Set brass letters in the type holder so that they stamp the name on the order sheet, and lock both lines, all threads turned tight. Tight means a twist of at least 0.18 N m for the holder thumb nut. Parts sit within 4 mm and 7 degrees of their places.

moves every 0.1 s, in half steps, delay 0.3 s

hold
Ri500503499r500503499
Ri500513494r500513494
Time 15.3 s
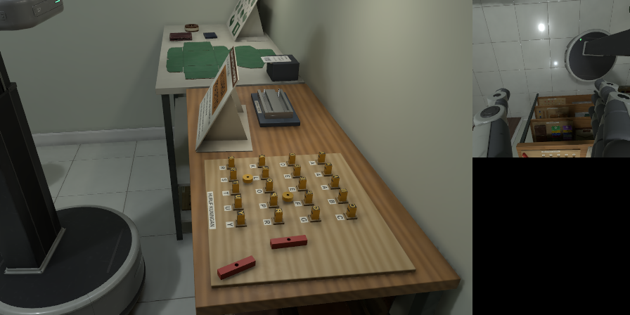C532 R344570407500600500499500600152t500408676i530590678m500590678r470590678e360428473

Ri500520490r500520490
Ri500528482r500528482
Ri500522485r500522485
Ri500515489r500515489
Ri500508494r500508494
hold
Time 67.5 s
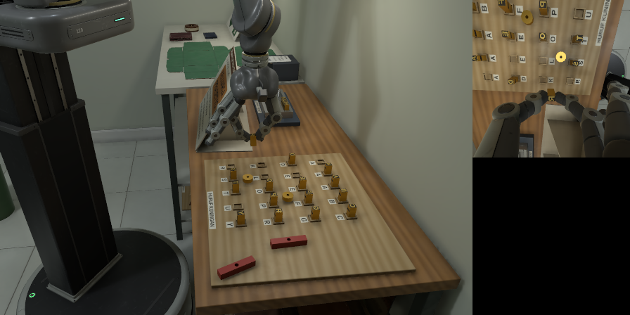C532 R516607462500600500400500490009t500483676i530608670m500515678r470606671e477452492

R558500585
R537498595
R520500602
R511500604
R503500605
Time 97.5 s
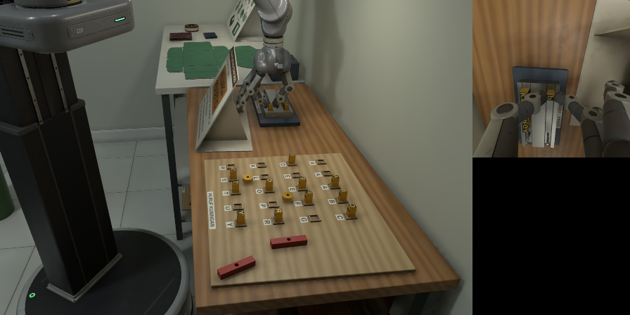C532 R530616531501600500400501492010t500481675i530606671m500514677r470595676e467471538

hold
hold
Rt500508497i500501499m500488495
R500498500t500503499m500496499
R500496500t500499500i500501500m500501500
R501492498t500498500i500502499m500502500
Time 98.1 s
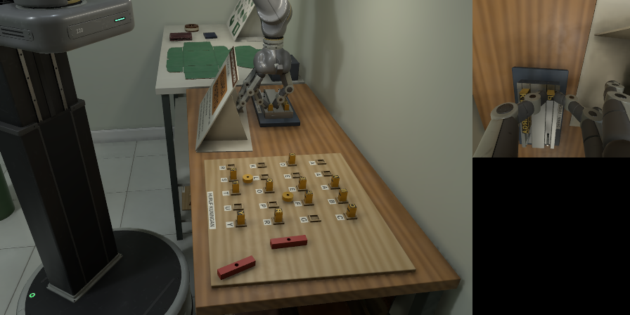C532 R530616531501600500400501492010t500481675i530606671m500514677r470595676e467471538

R500474496t500496500m500503500
R504458488t500495500m500503500
R521464459t500495500i500509494m500507500r500514492
R539482423t500496500i500512491r500517491
R548494403i500510493m500505500r500517490
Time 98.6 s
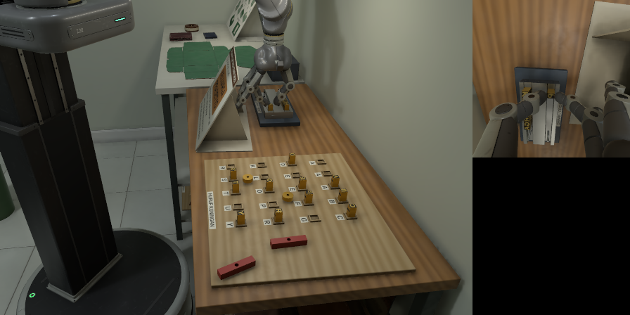C532 R530612530501600500400501492015t500479675i530606671m500517678r470595676e466469537

R546498400i500508493r500516489
R533498398i500508493r500513490
R522498394i500507494r500511491
R510500391i500506495
R499500390
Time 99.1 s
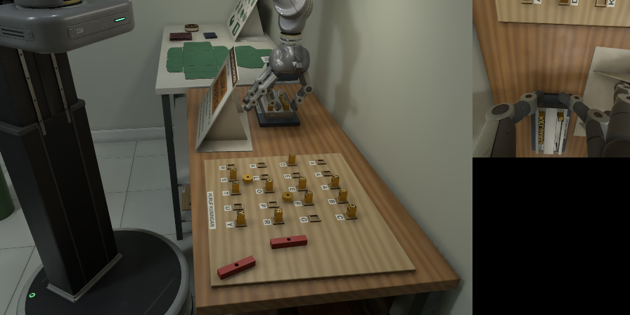C532 R541608508500600500400500492026t500474675i530618663m500524678r470616664e474467526

R489500392
R482500393e516486432
R479498395e514486431
R477498394e511488434
R475500394e511494434
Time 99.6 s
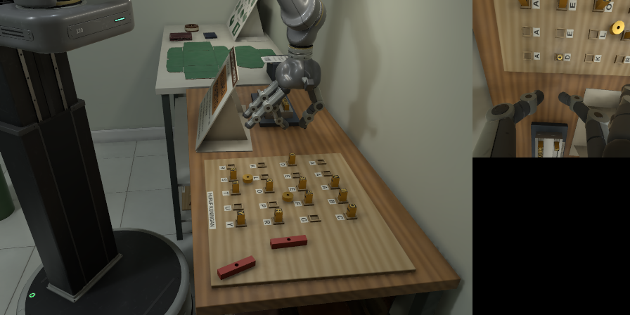C532 R541609478501600500400501492027t500474675i530625657m500524678r470624657e481466509

R475500394499498502500e509496433
R475498394
R474498395
R474500395
R477500394
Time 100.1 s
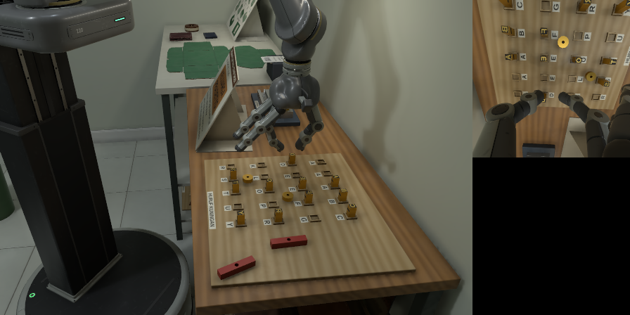C532 R535608448500600500400500491027t500474675i530625657m500524678r470624657e485464490

R477502394
R475506398
R476518410
R483528427
R490532457
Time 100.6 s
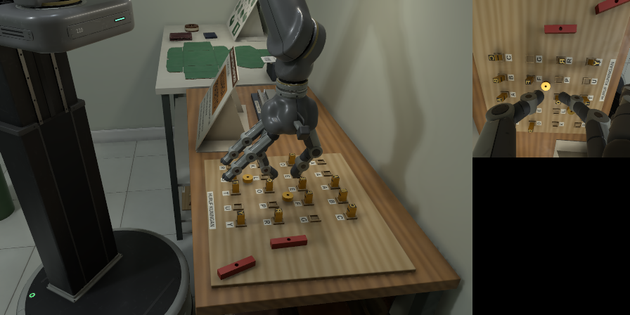C532 R528609419500600500400500491027t500474675i530625657m500524678r470624657e486465471

R496528482
hold
R500502500
R500500500
hold
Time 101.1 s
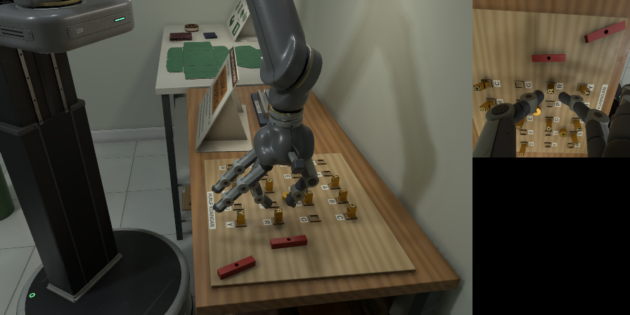C532 R525616406500600501400500491027t500474675i530625657m500524678r470624657e487472458

R500502500t500503500m500496500
R500512500t500504500
R500524500m500495500
R500528500t500504500m500495500
R500524500t500504500m500495500
R500514500m500495500
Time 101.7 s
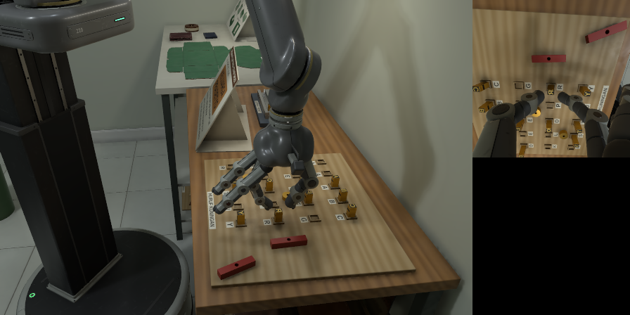C532 R525617406500600500400500491023t500476675i530625657m500522678r470624657e487473458

R499506502t500504500m500495500
R500502500t500499500m500499500
Rt500503499i500498501m500494498r500499501
Rt500507497i500494505m500488494r500493506
R500498500t500511496i500493506m500483492
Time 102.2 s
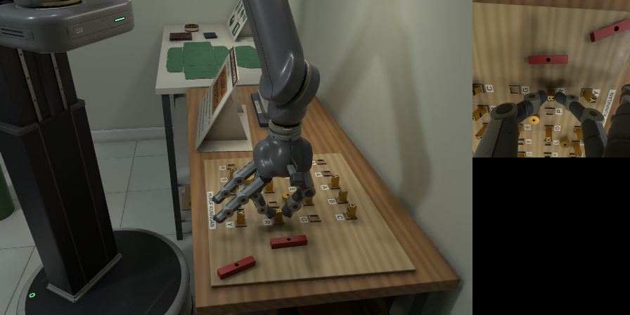C532 R525622406500600500400500491012t500480676i530625657m500516678r470624657e488477457

R500488500i500492506m500484493r500492506
R501474503i500492506r500492506
R503452513i500492506r500492506
R506434528i500492505r500492505
R512440557i500492505r500492505
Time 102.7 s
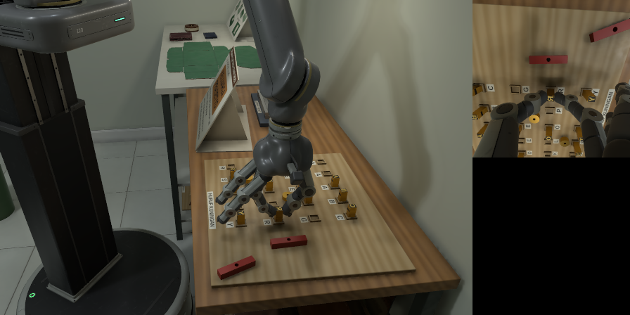C532 R525620405500600500400500491010t500481675i530616664m500514677r470617664e488476457

R518458585i500492505r500492505
R523480601i500492505r500492505
R524494604i500492505r500492505
R524500604
R524500604
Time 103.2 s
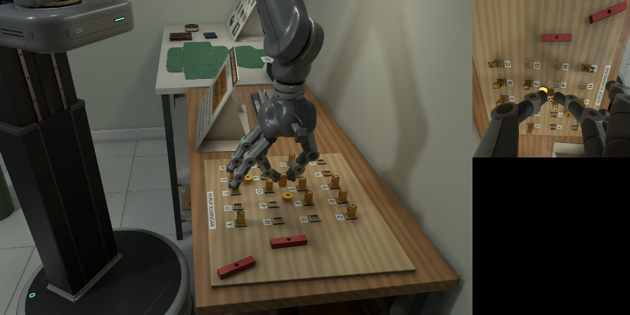C532 R528607420501600500400501491010t500481675i530605671m500514677r470605671e485465468

R523500606
R523500606e493498563
R523500606e491502563
R524500604e490506564
R524500604e490510564
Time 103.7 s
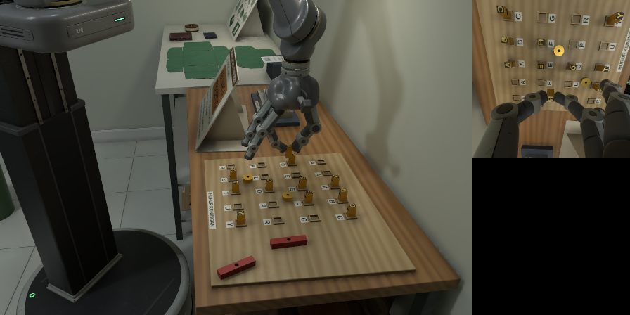C532 R535607450500600500400500491010t500481675i530598675m500514677r470598675e484463488

R523500606500502500500e488510563
R520500606
R517500605
R508500605
R503498606
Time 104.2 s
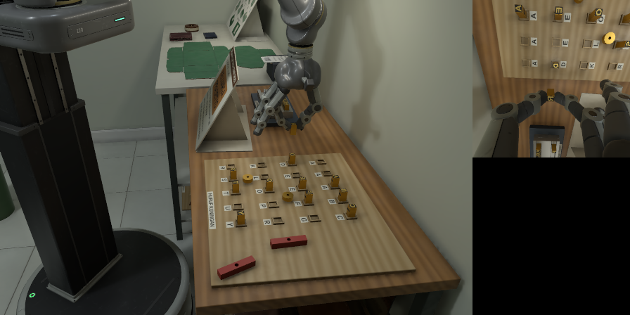C532 R541607479500600500400500492010t500481675i530598675m500514677r470598675e481465506

R492498606
R479500604
R468500600
R461500597
R458500588
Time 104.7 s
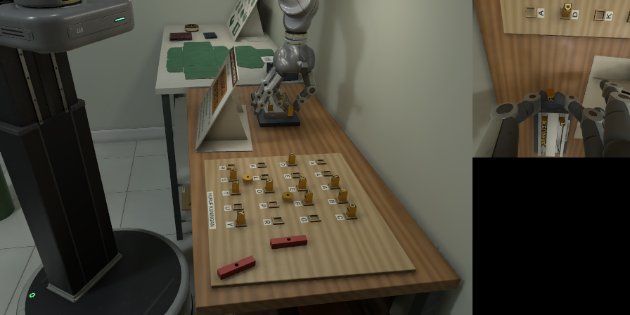C532 R542607508500600500400500492010t500481675i530598675m500514677r470598675e475467523

R462502575
R476504553
R485504530
R494502513
hold
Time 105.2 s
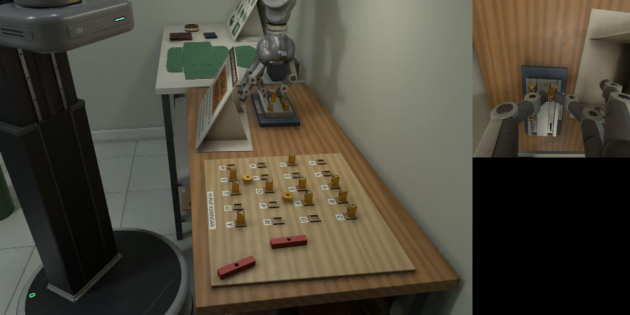C532 R532607532500600500400500492010t500481675i530598675m500514677r470598675e465466537

hold
R499514497
R497526496502502501500
R498530499
R501524498500500500500
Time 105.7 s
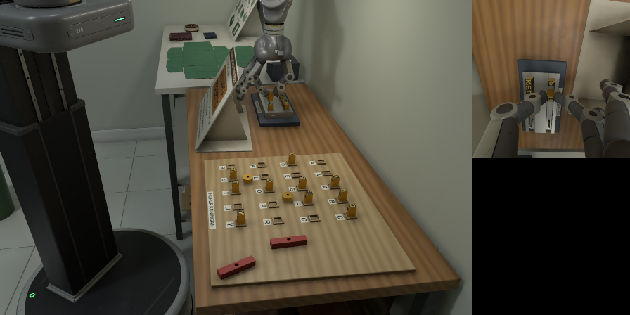C532 R530608535500600500400500492010t500481675i530598675m500514677r470598675e463467540

R499520497
R499518497
R499512497
R499506497
R499502497
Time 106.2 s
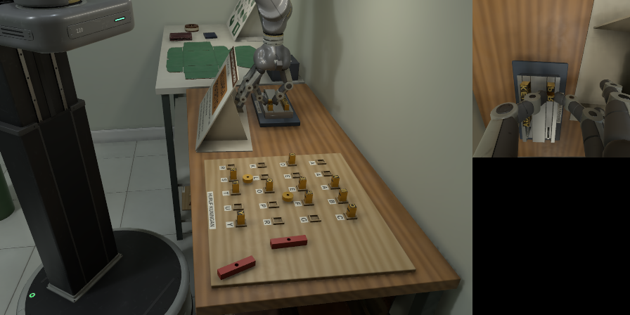C532 R530615534499600500400499492010t500481675i530598675m500514677r470598675e466471540

R499502497
hold
R500500500
hold
hold
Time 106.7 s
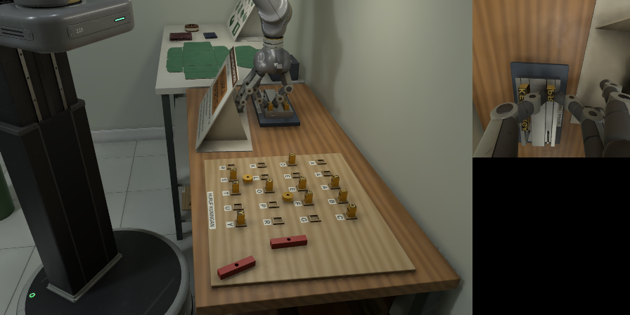C532 R530617534500600500400500492010t500481675i530598675m500514677r470598675e467472539

hold
Rt500505498m500493497
R500498500t500499500m500499500
R500496500t500498500m500501500
R500492500t500497500m500502500
R499474497t500496500m500504500
R502458492500494500500t500494500i500508496m500508500r500508496
R509462469500470500500t500496500i500515491r500515491
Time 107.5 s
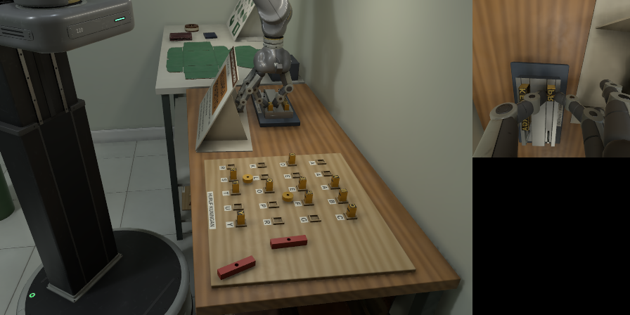C532 R530617534500600500400500492013t500480675i530598675m500515678r470598675e466472539

R518478442500446500500i500519487r500514491
R525490428500434500500t500499500i500516489r500511492
R527494424500430500500i500512491r500511492
R524498425500430500500i500508493r500511491
R523498427500432500500i500505496m500501500r500509493
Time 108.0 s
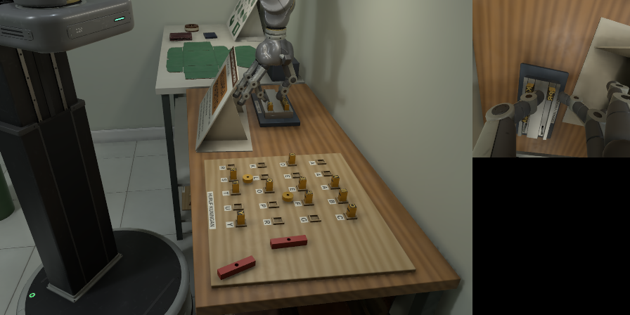C532 R532609527500600500404500471026t500474675i530611668m500523678r470610669e468465533

R524500425500432500500
R524500425500432500500
R524500425500432500500r500501499
R523498427500430500500e524500416
R523500427500430500500e522502417
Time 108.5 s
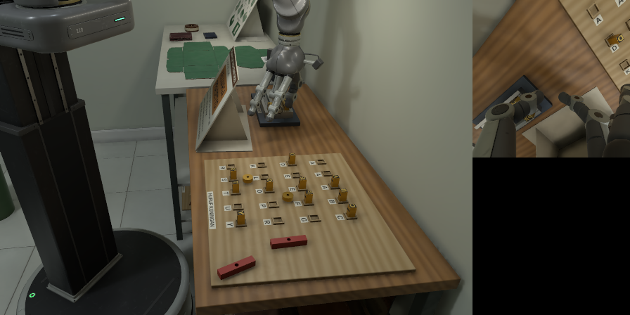C532 R539608506500600500443500418027t500474675i530624657m500524678r470624658e477462514

R524498425502432501500
R526498426502432501500
R524500425500432500500
R523502427500432500500
R523500427500432500500
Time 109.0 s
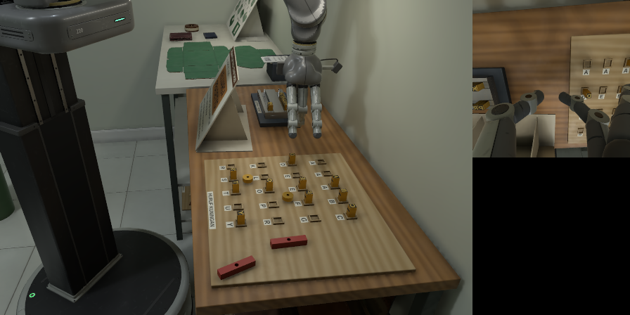C532 R546608486500600500507500400028t500474675i530624657m500525678r470625657e484463492

R523500427501430498500
R523500427501430498500
R522500424500432500500
R524500425500432500500
R525502428500432500500
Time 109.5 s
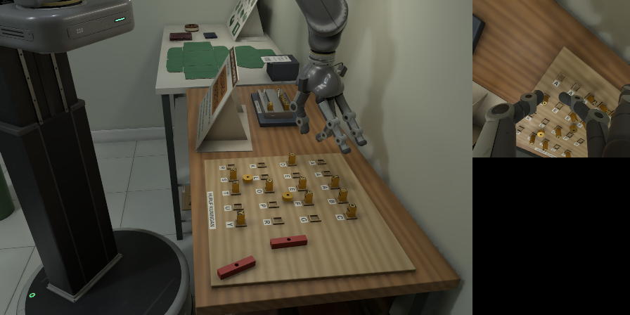C532 R553608465500600500567500426028t500474675i530624657m500525678r470625657e486466472

R522506428500432500500
R522518435500438500500
R519530445500450500500
R511532465500468500500
R504526487499486497500
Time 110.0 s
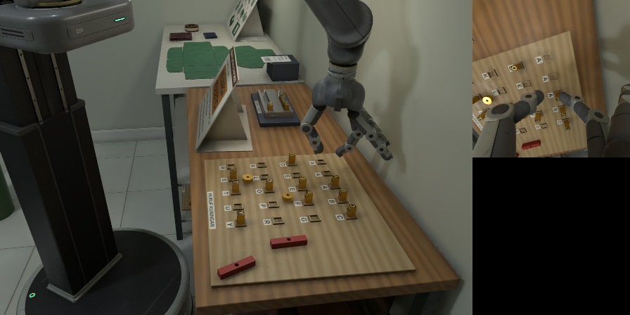C532 R559609445500600500599500483028t500474675i530624657m500525678r470625657e486474454

R501514498499496497500
hold
hold
R500512500t500503500m500496500
R500526500t500504500
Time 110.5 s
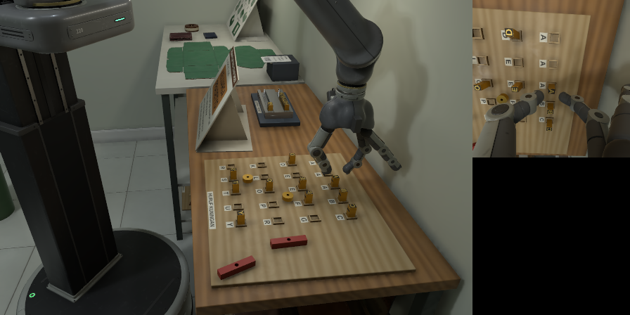C532 R562616437500600500600500510028t500474675i530624657m500525678r470625657e487483448

R500530500m500496500
R500522500t500504500m500496500
R498514499t500504500m500496500
R500506500m500496500
Rt500504500m500496500
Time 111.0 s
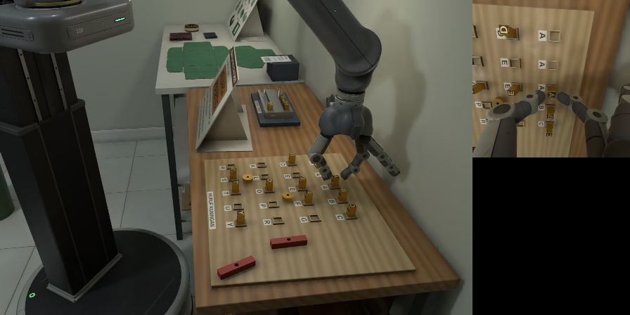C532 R562620437500600500600500510021t500477675i530624657m500521678r470625657e488486448

R500500500m500496500
Rt500499500m500499500
R500498500t500502499i500499501m500494498r500498501
R500488500t500507497i500496504m500488495r500493506
R499474502t500511496i500492507m500483493r500493506
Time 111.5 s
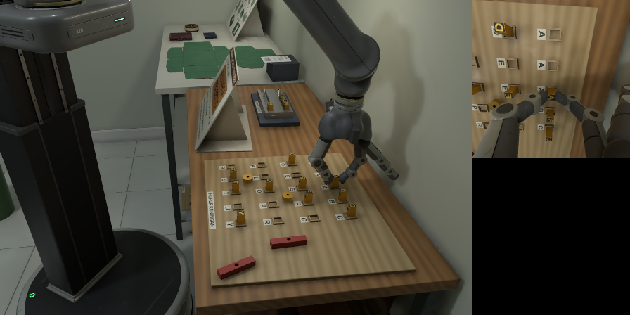C532 R562622437500600500600500510013t500481676i530624657m500517678r470625657e489488448

R496452509i500491507r500492506
R490438524t500511496i500492506r500492506
R485440553i500492506r500492506
R475458581i500492505r500492505
R470478595i500492505r500492505
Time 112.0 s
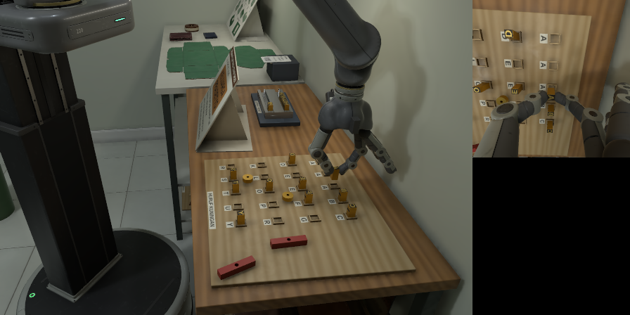C532 R561615438500600500600500510010t500482675i530616664m500515677r470616664e487483448

R469492598i500493504r500492505
R469498598i500492504r500492505
R468500600501502503500i500493504r500492505
R469500601i500493504r500494503
R469500601i500494503
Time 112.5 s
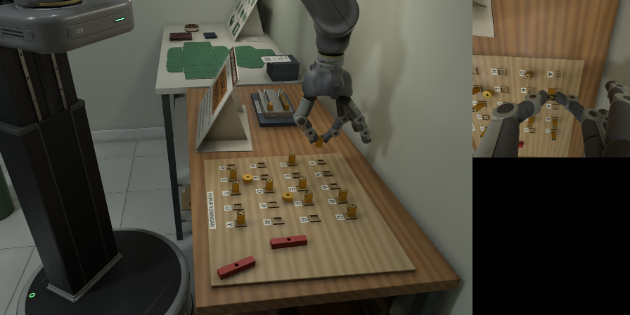C532 R554607461501600500600500510010t500482675i530605671m500515677r470605671e485468459

R469498598
R466498599r500498501
R468498600
R468500600
R470500599
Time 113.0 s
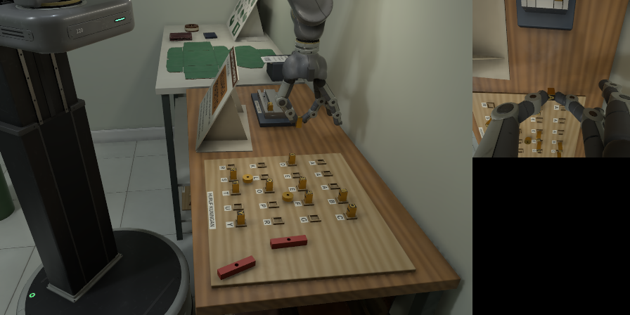C532 R545607489500600500600500509010t500482675i530596676m500515677r470597675e484462475

R469500598
R469500598
R469500598500502500500
R471500589
R476502575
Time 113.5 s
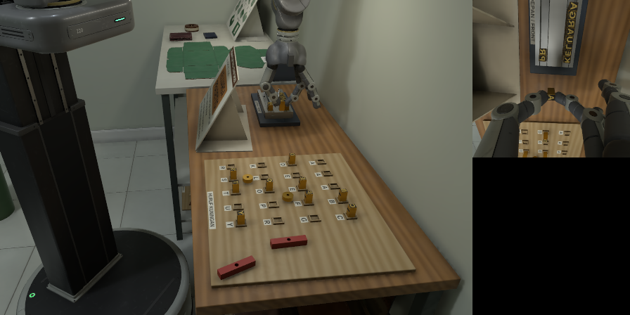C532 R537607517499600500600501508010t500482675i530596676m500515677r470596676e482459492

R483504552
R491504531
R496502513
hold
hold
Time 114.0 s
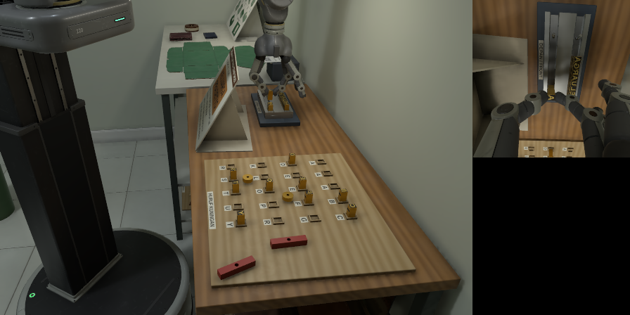C532 R530608537500600499600500508010t500482675i530596676m500515677r470596676e479460506

hold
hold
R500514496502500496500
R501530494504500496500
R501532494
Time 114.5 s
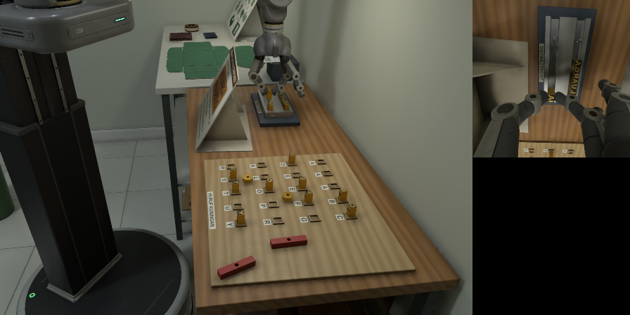C532 R530608538499600500600501508010t500482675i530596676m500515677r470596676e479460507

R501526498
R500520500
R498518499
R500510496
R500506496
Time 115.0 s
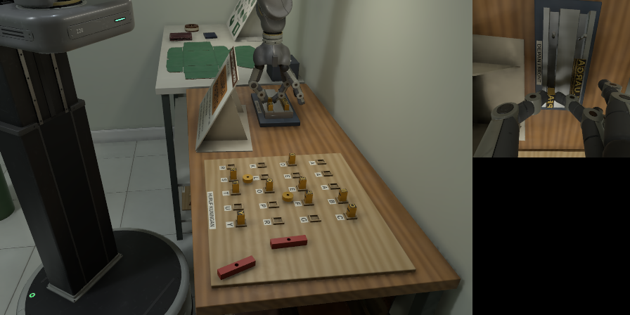C532 R530615537501600502600499508010t500482675i530596676m500515677r470596676e481464507

R499504497
R499504497
hold
hold
Rt500505498m500492497
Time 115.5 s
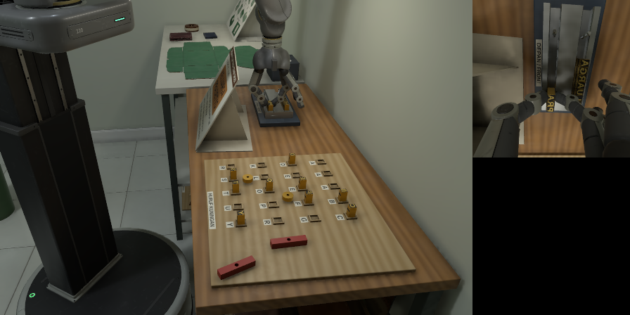C532 R530617537501600502600498508010t500482675i530596676m500515677r470596676e482466507

R499500497t500499500m500499500
R499498497t500498500m500501500
R499494497t500497500m500503500
R499476497t500496500m500504500
R500458491t500494500i500508496m500507500r500508496
R498458459i500517490r500517490
R494472423i500519489r500517490
R494486401499500502500i500516489r500516489
R492496395t500499501i500514490m500501500r500514489
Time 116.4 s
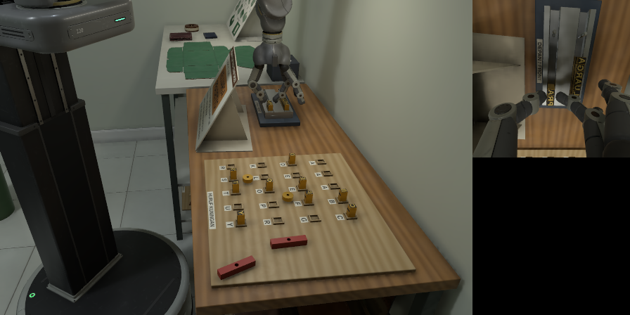C532 R530612535502600502600498508019t500478675i530597676m500520678r470597676e480462506

R492500395i500510492r500511491
R492500395
R493500394499498502500i500503497
R492500395r500502499
R492498395
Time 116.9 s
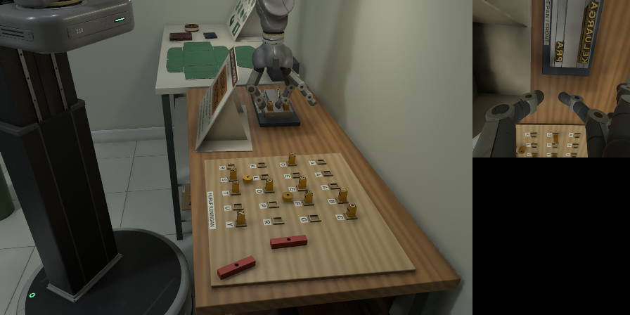C532 R528608510501600501600499508027t500474676i530621660m500524678r470621660e479455490

R488500395
R481500394
R473500397
R463500403497500501500
R451500410
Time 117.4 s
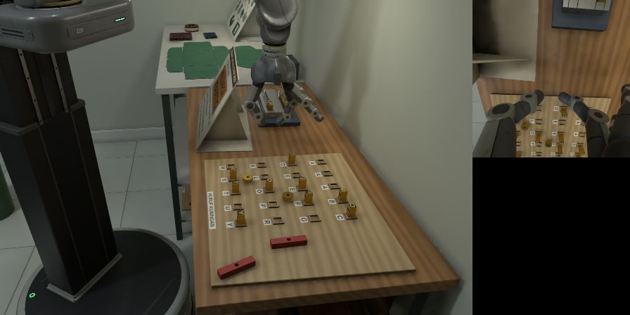C532 R526608481501600501600499509027t500474676i530624657m500524678r470625657e478453471

R437500421
R425504431
R428514444
R441524457
R465528476499498502500
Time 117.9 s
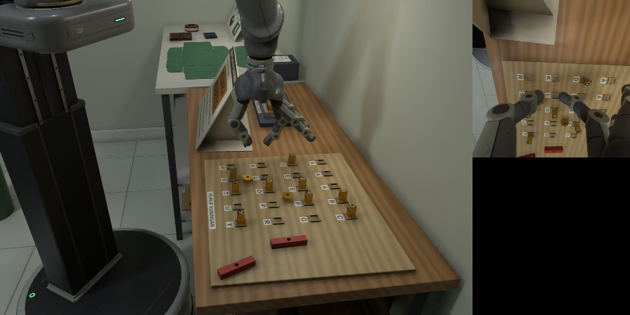C532 R514608455500600500600500509027t500474676i530624657m500524678r470625657e472450455

R486526488
hold
hold
R500500500
hold
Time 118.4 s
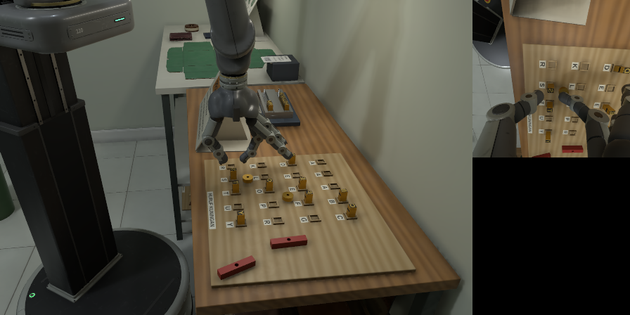C532 R501614445500600500600500510027t500474676i530624657m500524678r470625657e471451448

R502502501t500505500m500496500
R502512501t500506500m500495500
R500524500
R500528500t500506500m500495500
R500524500t500506500m500495500
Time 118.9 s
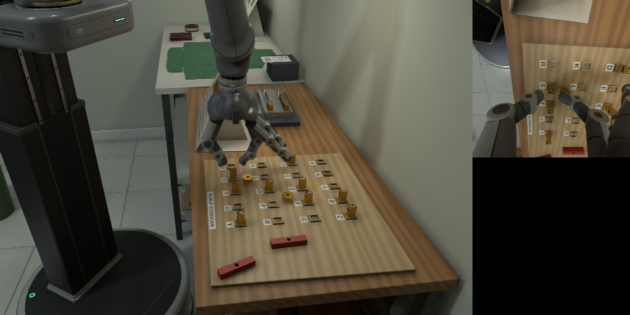C532 R501615445500600500600500510026t500474676i530624657m500524678r470625657e471452448

R498514499t500506500m500495500
R498506499t500506500m500495500
R500502500t500503499i500499501m500495498r500499501
Rt500506497i500495505m500488495r500496503
Rt500510495i500493506m500482492r500493506
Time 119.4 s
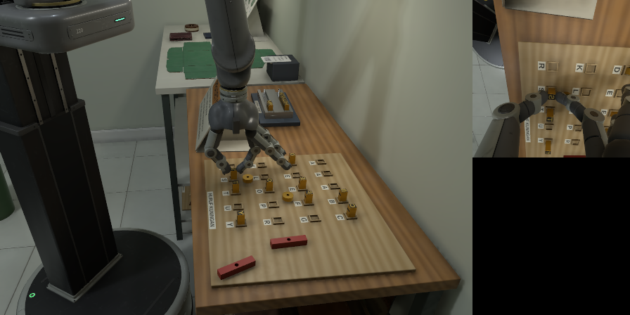C532 R501621445500600500600500510012t500482676i530624657m500518678r470625657e475457448

R500500500t500511495i500493506m500482492r500493506
R500490500t500512495i500492506m500481492r500492506
R502476501i500492506r500492506
R508452506i500492506r500492506
R517438515i500492505r500492505
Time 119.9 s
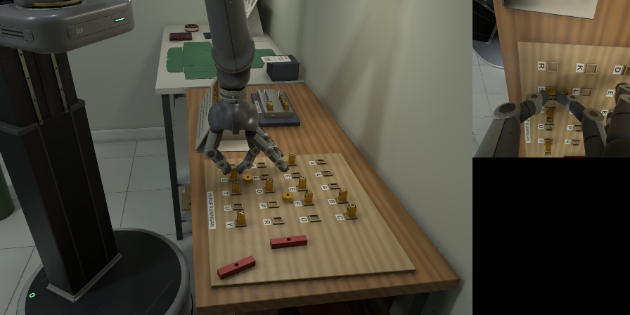C532 R501621445500600500600500510009t500484676i530618663m500516678r470618662e475457448

R542442532i500492505r500492505e479466519
R563458552e499486529
R574478566i500493504r500493504e518504540
R572494574e528516547
R561500584500502500500e529518553
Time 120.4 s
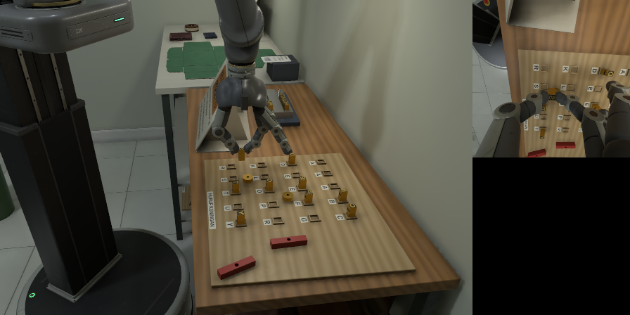C532 R508608450500600500600500510009t500484676i530606671m500516678r470606671e469448451

R545500592i500496502r500496502
R533500599
R522500603
R515500604
R509500603
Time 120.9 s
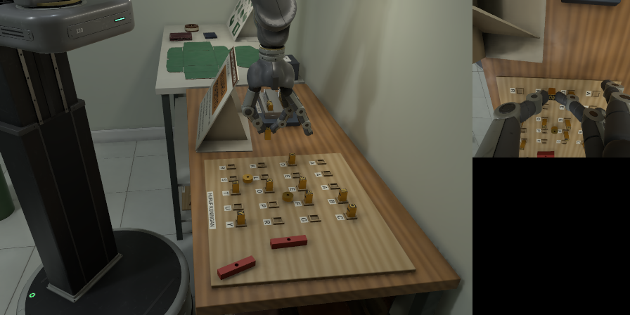C532 R524606473499600500600501509009t500484676i530599675m500516678r470599675e476451464

R507498602501500498500
R506498604i500498500r500498500
R506500604
R508500605
R509500603i500498501r500498501
